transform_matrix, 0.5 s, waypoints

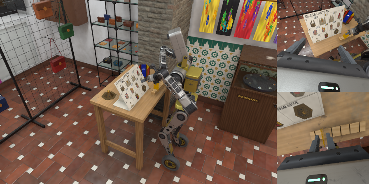R 295 -63 115, 29 -2 -96, -8 -100 0, 24. L 205 335 406, 66 -41 -63, -58 -81 -8, 110. Base. Camera -295 1506 1223, 36 -72 -59, -89 -45 -1
right matrix: 0.953 -0.078 0.294 0.295 -0.074 -0.997 -0.025 -0.063 0.295 0.002 -0.956 0.115; gripper: 0.024
left matrix: 0.476 -0.582 0.659 0.205 -0.423 -0.809 -0.408 0.335 0.771 -0.085 -0.632 0.406; gripper: 0.110
base: 0.000 0.000 0.000

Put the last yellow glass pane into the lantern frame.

right matrix: 0.953 -0.077 0.295 0.295 -0.073 -0.997 -0.023 -0.063 0.295 0.000 -0.955 0.109
left matrix: 0.476 -0.581 0.660 0.206 -0.424 -0.809 -0.407 0.335 0.771 -0.086 -0.632 0.406
